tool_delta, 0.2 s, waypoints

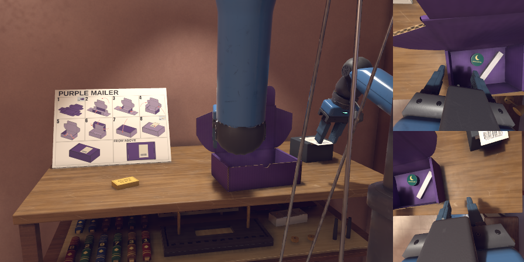R 393 238 1009, -16 91 37, 96 5 28, 39. L 95 256 1028, -1 95 33, 100 1 -1, 64. Base. Camera 380, 0 21 98, 100 0 0

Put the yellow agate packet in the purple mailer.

R500501500 L479459495495498517500 B500500500
